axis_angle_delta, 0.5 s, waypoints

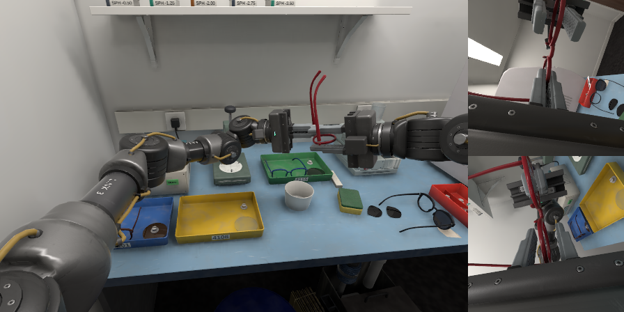R 639 235 313, -3 96 -29, -1 -29 -96, 30. L 705 254 306, 25 -95 20, -1 -21 -98, 4. Camera 121 57 568, 67 54 -50, 63 -78 0

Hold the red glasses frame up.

right position: 0.0 0.0 0.0; gripper: 0.0
left position: 0.0 0.0 0.0; rotation: -0.23 0.60 -0.77 0.1; gripper: 0.0
